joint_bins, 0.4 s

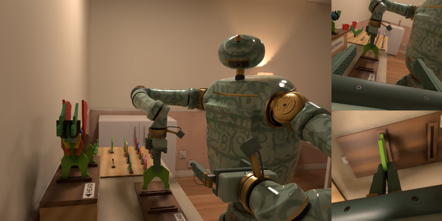R joints 103 23 -99 113 -121 98 -109, 419 -51 105, 0 0 -100, 20 98 0, 6. L joints 38 68 -25 87 -59 115 -127, 422 316 240, -19 -98 -1, -98 19 0, 110. Torso joints 258. Base. Camera 773 743 428, -43 -89 -12, -90 43 4

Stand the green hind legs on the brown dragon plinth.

127 127 126 125 128 128 128 0 128 128 128 128 128 128 128 255 128 128 128 128
